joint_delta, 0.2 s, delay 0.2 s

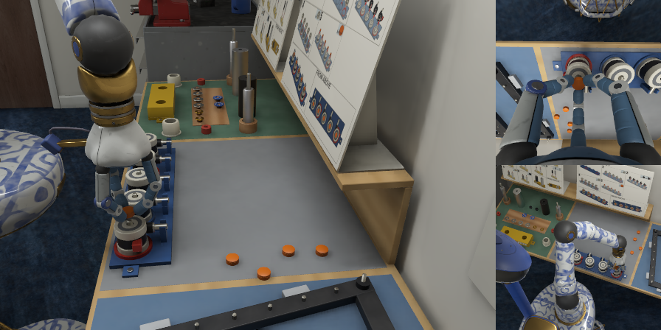R joints -28 28 -61 128 -144 -44 63, 379 -143 89, 0 -1 -100, 49 87 -1, 17, tips 0 -17 146, 15 8 146, -14 8 146. Torso joints 503. Base. Camera 490 -719 479, 12 86 -49, 99 -13 1

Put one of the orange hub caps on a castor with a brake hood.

R510510511499510504493485t500504499i496497498m504498498
